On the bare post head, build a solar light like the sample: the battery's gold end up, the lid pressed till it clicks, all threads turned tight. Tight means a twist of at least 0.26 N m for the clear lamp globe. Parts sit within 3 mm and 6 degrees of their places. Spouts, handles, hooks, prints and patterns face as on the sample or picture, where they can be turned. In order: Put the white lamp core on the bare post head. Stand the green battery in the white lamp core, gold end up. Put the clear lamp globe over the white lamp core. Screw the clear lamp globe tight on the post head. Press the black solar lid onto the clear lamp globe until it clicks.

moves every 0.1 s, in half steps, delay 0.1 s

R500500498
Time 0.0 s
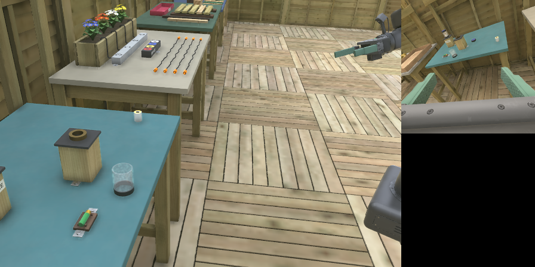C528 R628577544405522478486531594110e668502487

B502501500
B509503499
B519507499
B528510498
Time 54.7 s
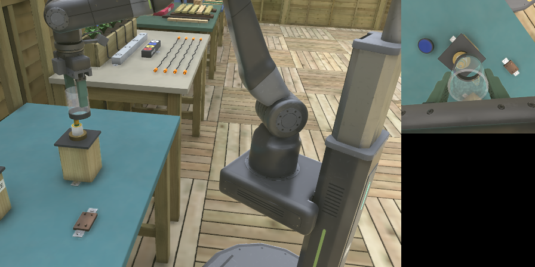C528 R424597469501600500571499430054e512507468

R491568507
R502554500
R504528500500494502500
R504510500500458502500
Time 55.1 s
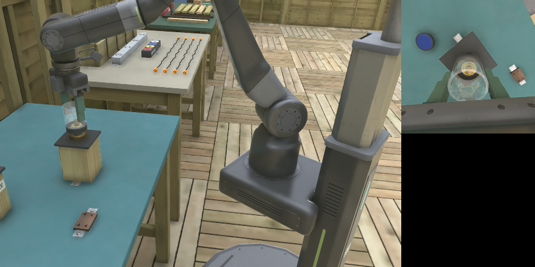C528 R421608470501600500576499435054e505511468

R504502500500420500500
R502498500498402500500
R502498500498398500500
R502498500500398500500
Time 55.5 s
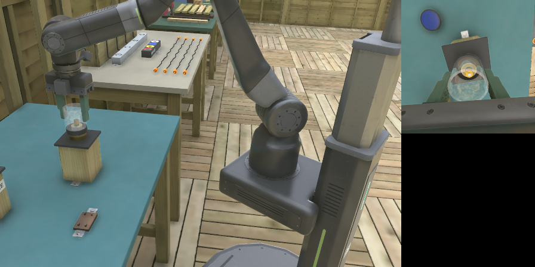C528 R421609470501600500599499487054e504511467

R502498500500398500500
R502498500500396500500
R504498502498396500500
R504498502498398500500
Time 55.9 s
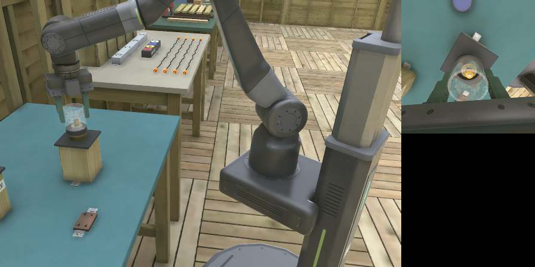C528 R421609470501600500581499559054e504511467

R502498502498398500500
R502498500500398502500
R502498500500404502500
R504498500500438500500
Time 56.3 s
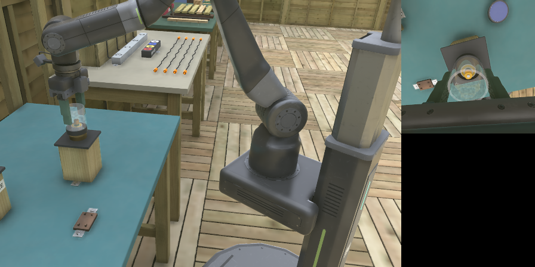C528 R421609470500600500520500598054e504511467

hold
R502498500
R502498500500500500500
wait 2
R504500500498500502500
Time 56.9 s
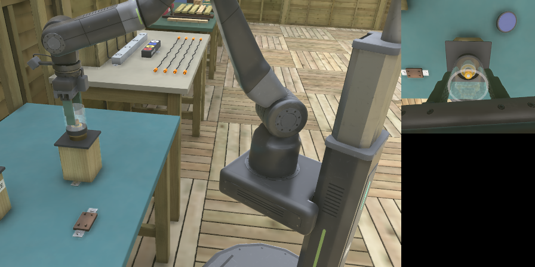C528 R421609470501600500501500600054e504511467

R504502500
R504504502
R502508502
R502508502
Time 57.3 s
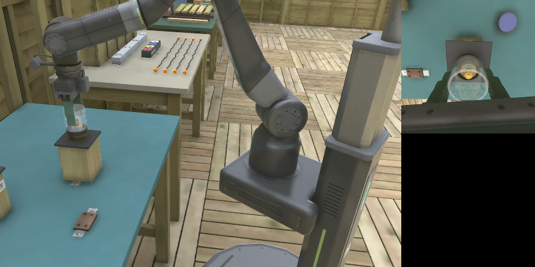C528 R421610470500600499501501600054e505511467

R502508500
R502508500
R502508500
R502506500
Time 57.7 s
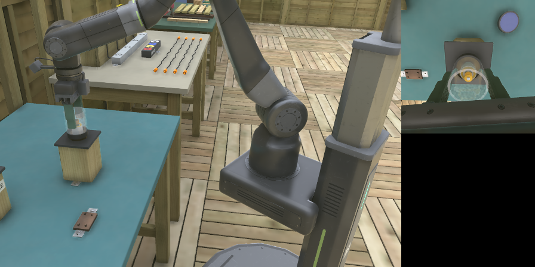C528 R421613470500600500501500600054e504512467

R502498500
hold
hold
hold
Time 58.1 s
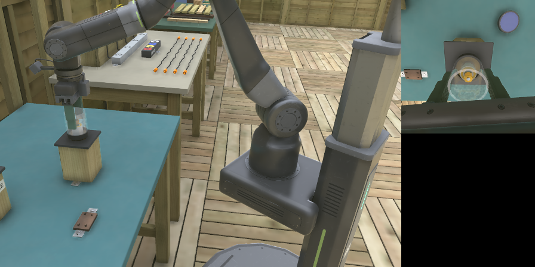C528 R421613470500600500501500600054e504512467

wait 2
R502498500500544500500
R502498500500588500500
R502498500500606500500
R502498500500608500500
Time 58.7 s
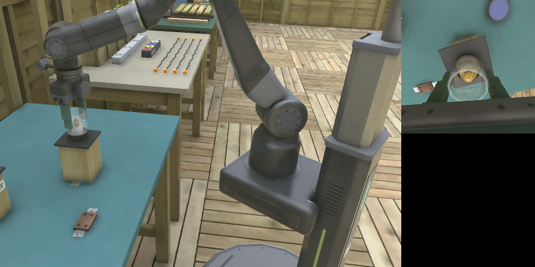C528 R421613470500600500541500591054e504512467

R502498500500608500500
R502498500500608500500
R502498500500608500500
R502498500500608500500
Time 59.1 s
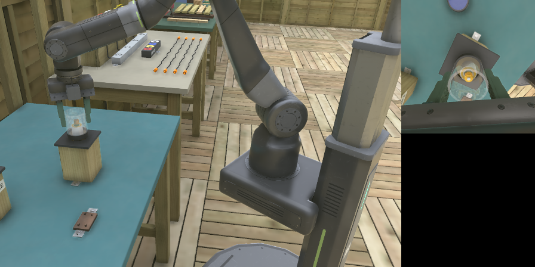C528 R421613470500600500594500535054e504512467

R502498500500608500500
R502498500500608500500
R502498500500608500500
R502498500500610500500
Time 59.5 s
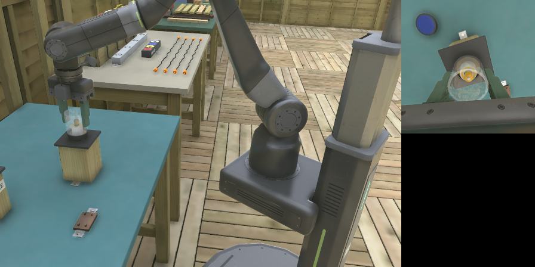C528 R421613470500600500591500458054e504512467

R502498500500610500500
R502498500500608500500
R502498500498608500500
R502498500498608500500
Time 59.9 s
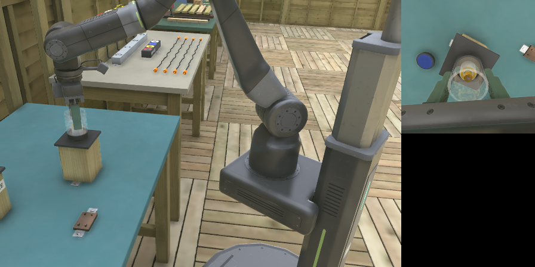C528 R421613470500600500533500406054e503512467

R502498500500608500500
R502498500498608500500
R502498500498608500500
R502498500500608500500
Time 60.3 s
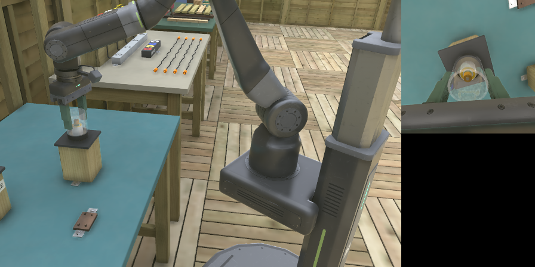C528 R421613470500600500465500406054e503512467

R502498500498608500500
R502498500498610500500
R502498500500610500500
R502498500500608500500
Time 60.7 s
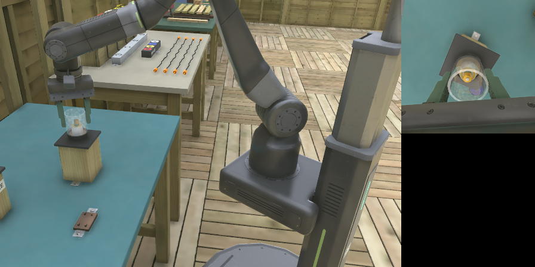C528 R421613470500600500405500469054e503512467

R502498500498608500500
R502498500500608500500
R502498500500608500500
R502498500500608500500
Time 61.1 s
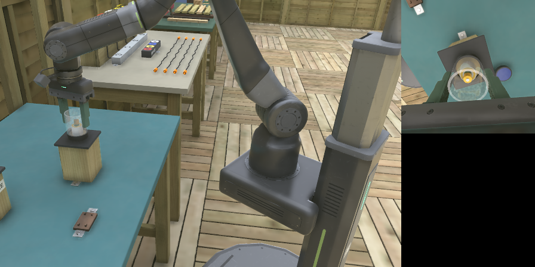C528 R421613470500600500411500545054e503512467

R502498500500608500500
R502498500500602500500
R502498500500566500500
hold
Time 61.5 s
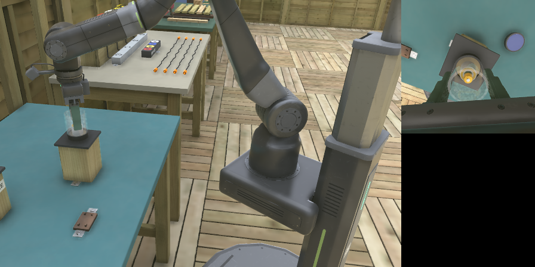C528 R421613470500600500465500594054e503512467

hold
hold
R502498500500500500515
hold
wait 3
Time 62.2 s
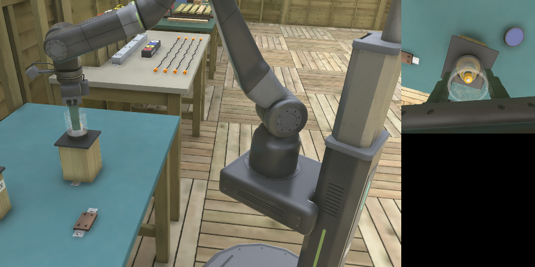C528 R421613470500600500469500595063e503512467

hold
R502498502500476502500
R502498502500434502500
R502498500500404500500
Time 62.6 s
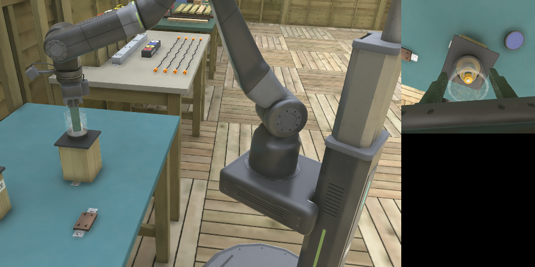C528 R421613470500600500463500593069e503512467

R502500500500392500500
R502500500500390500500
R502498502500392500500
R502498502500392500500
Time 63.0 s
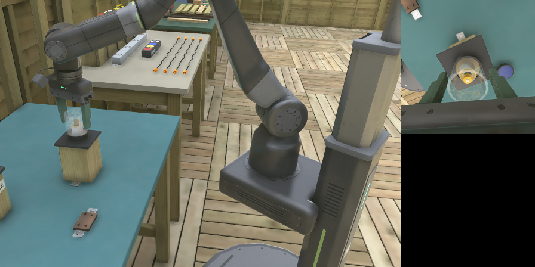C528 R421614470500600500406500534069e503512467

R504498500500392500500
R504498500500392500500
R502498500500392500500
R502498502500390500500
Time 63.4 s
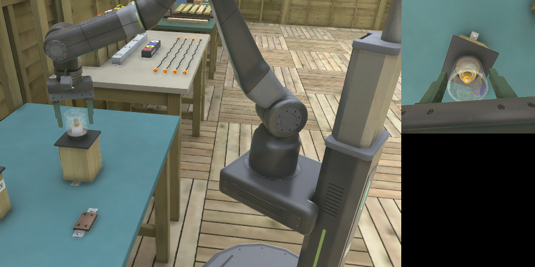C528 R421614470500600500410500457069e503512467

R502498502500390500500
R502498500500392500500
R502498500500392500500
R502498500500392500500
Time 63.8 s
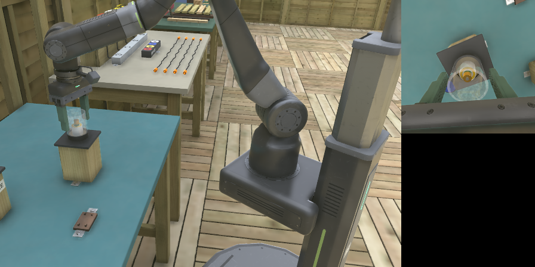C528 R421614470500600500468500405069e503512467

R502498502500392500500
R504498500500392500500
R504498500500390500500
R502498500500390502500
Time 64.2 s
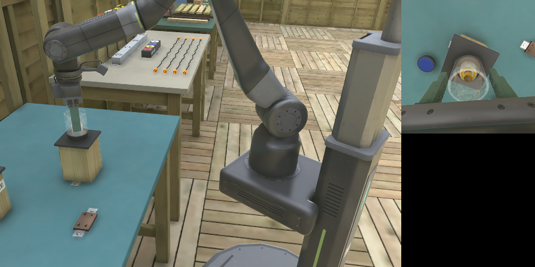C528 R421613470500600500545500411069e503512467

R502498502500392502500
R502498502500392500500
R502498500500392500500
R502498500500392500500
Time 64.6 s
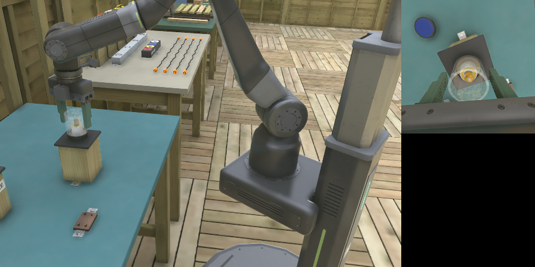C528 R421613470500600500596500470069e503512467

R504498500500392500500
R502498502500392500500
R502498502500390500500
R502498500500390502500
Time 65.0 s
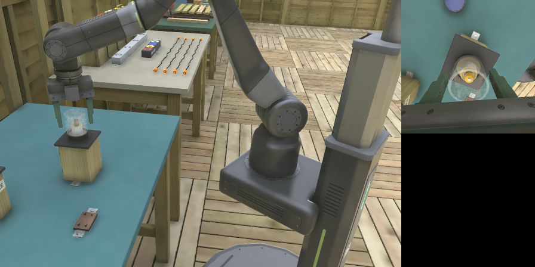C528 R421613470500600500588500547069e503512467

R502498500500392502500
R504498500500392500500
R502498500500392500500
R502500500500416500500
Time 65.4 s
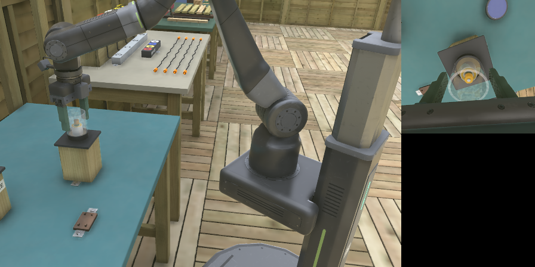C528 R421613470500600500537500593069e503512467

R502498502500458500500
R504498502500488500500
hold
R502498500500500500479
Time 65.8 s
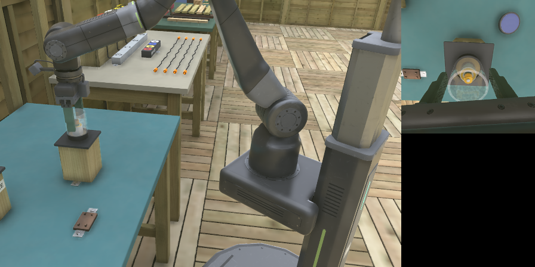C528 R421613470500600500499500600069e503512467

hold
hold
hold
hold
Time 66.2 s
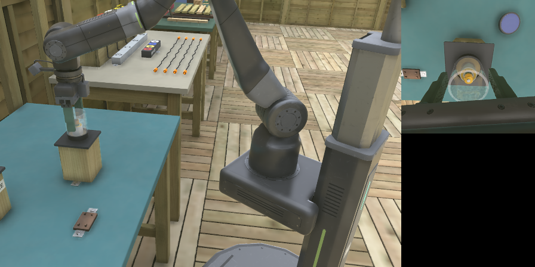C528 R421613470500600500499500600057e503512467

hold
hold
R502498500500500500493
R502498500500500500504
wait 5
R502498500500544500500
R502500500500588500500
R502500500500606500500
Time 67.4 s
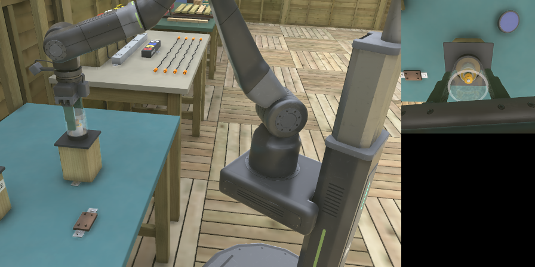C528 R421613470500600500510500599055e503512467

R502500500500606500500
R502500500500606500500
R502500500500608500500
R502500500500608500500
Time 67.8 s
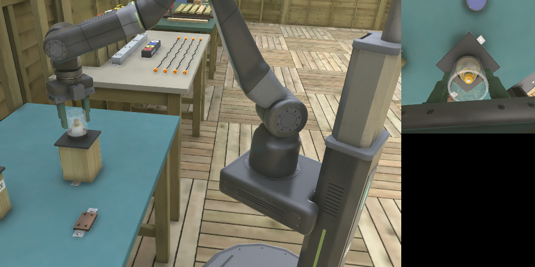C528 R421614470500600500577500564055e503512467

R502500498500608500500
R502500498500606500500
R502500498500606500500
R502500498500608500500
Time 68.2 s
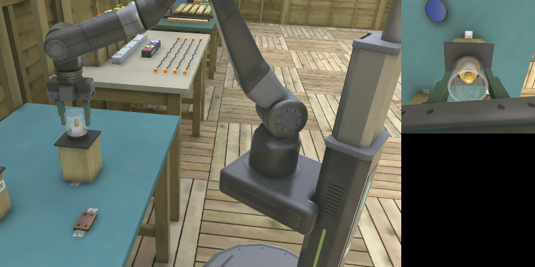C528 R421614470500600500600500491055e503512467

R500500498500608500500
R500500498500606500500
R500500498500606500500
R500500498500608500500
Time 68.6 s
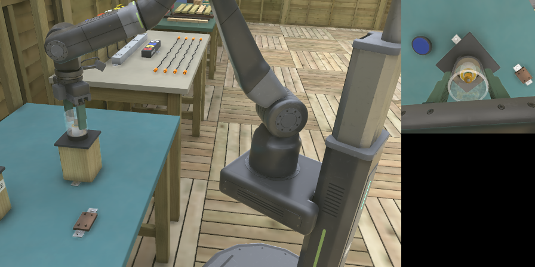C528 R421614470500600500565500424055e503512467

R500500500500608500500
R500500500500606500500
R500500500500606500500
R500500500500608500500
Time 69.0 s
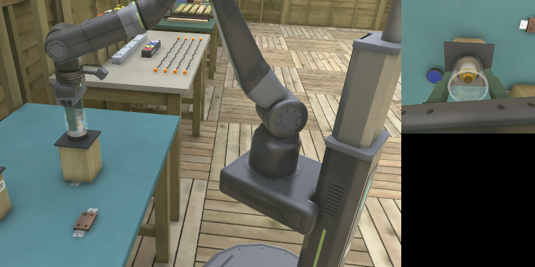C528 R421614470500600500492500400055e503512467

R500500500500608500500
R500500500500608500500
R500500500498606500500
R500500502498606500500
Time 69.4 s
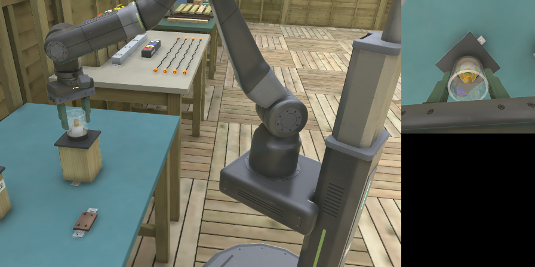C528 R421614470500600500431500428055e503512467

R500500502500606500500
R500500502500594500500
R500500502498580500500
R500500502498574500500
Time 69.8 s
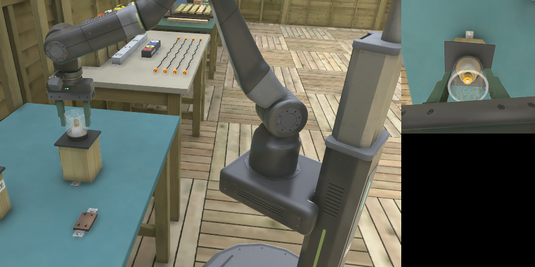C528 R421614470500600500400500502055e503512467

R502498500500494500500
hold
hold
R502498502
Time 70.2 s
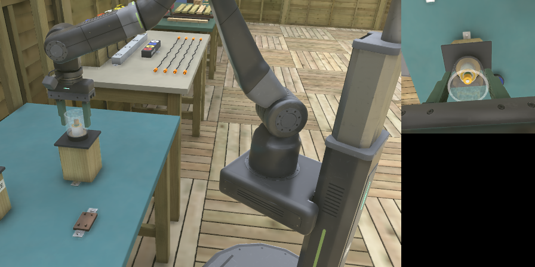C528 R421614470500600499401500511055e503512467

hold
R502498502502500500500
R502498502502512500500
R502498502502526500500
R502498502502534500500
R502498502502536500500
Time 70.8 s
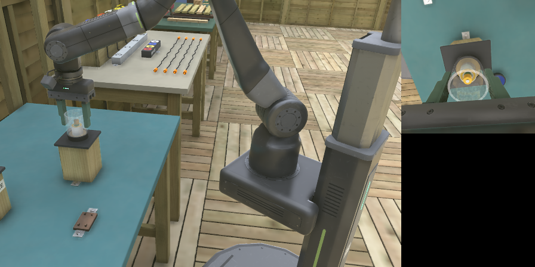C528 R421614470500600499402500519055e503512467

R502498502502536500500
R502498500500546500500
R502498498500538500500
hold
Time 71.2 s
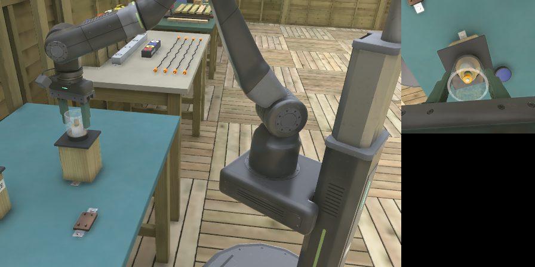C528 R421614470500600500407500537056e503512467

hold
R500498498500512500524
hold
hold
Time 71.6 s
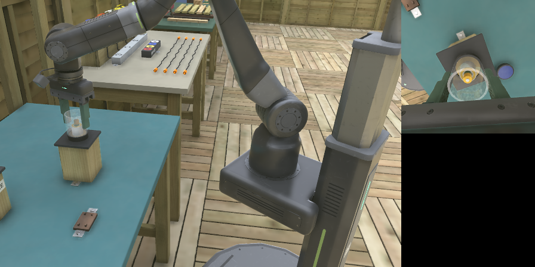C528 R421614471500600500409500542055e503512467

hold
hold
hold
hold
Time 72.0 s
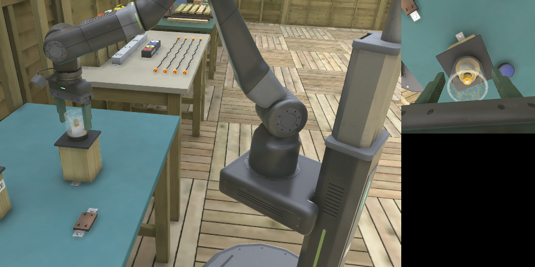C528 R421614470500600500411500546079e503512467

R504498500
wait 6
R504498500
hold
hold
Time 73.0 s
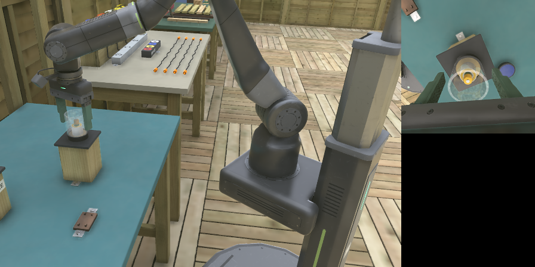C528 R421614470500600500412500547079e503512467

hold
R502488502
R502474502
R504448504498502502500
R505432510494504505506
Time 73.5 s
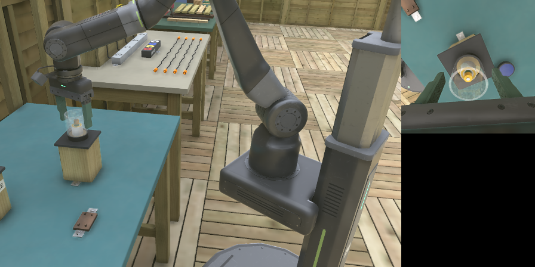C528 R421612470500600500412500547079e504511467

R508440533489512513500
R510464555482518522500
R512488569479522524500
R508504572479522524500
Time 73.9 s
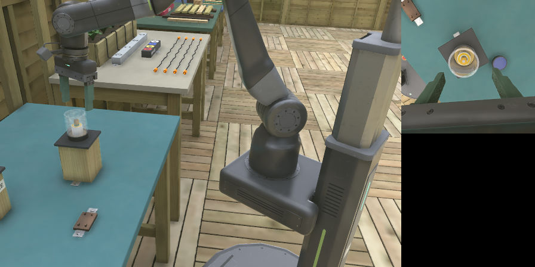C528 R422601476491599493416496554079e513506472

R502520570479522524500
R497530567479522526500
R493540561479522526500
R488548554479522524500
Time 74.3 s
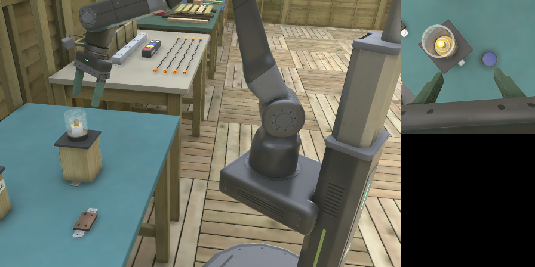C528 R422604491471593480427491568085e518503481

R483556544479522524500
R480562534479522526500
R479564526479522526500
R476566519479522524500
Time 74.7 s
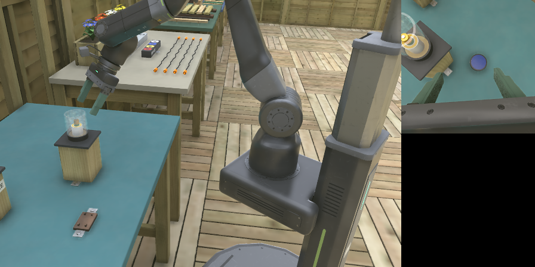C528 R419616501450582472441491580085e513506489

R473566511479522524500
R470566505479522524500
R472562501479520524500
R475554497480518522500
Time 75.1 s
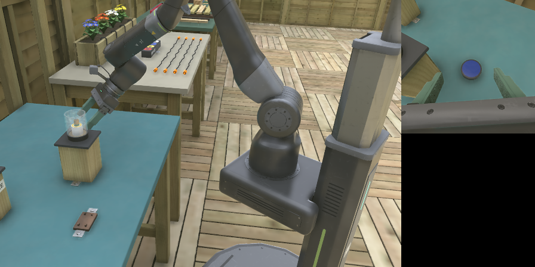C528 R413629504434569470454494589085e502515498

R481536496486514518500
R488520497491508511500
R496508496497504506500
hold
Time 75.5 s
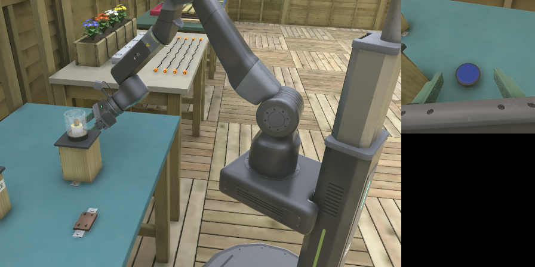C528 R408640504422555472466500594085e495523505

hold
hold
R491512495
R483528488498498500500
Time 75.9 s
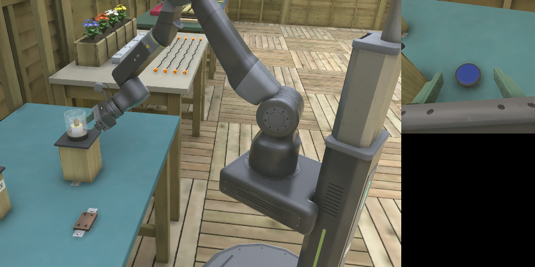C528 R408640503421554472467500594085e494524506

R472544485
R466548486
R474540487
R487522491
